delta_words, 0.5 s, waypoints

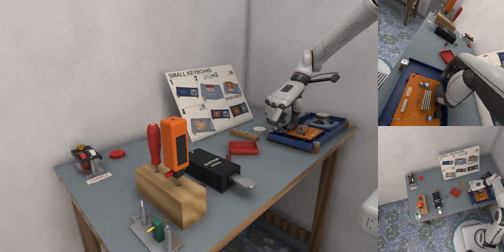R 356 330 834, 0 100 -1, -90 0 -44, 6, tips 24 47 155, 25 87 157, 9 62 104, -14 57 93, -30 56 84. Camera 364, -1 33 94, 100 4 0

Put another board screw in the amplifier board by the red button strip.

R left 41 up 32 away 9 tipaway 0 close 1t500500500i500499500m500500500r500500501l501500499
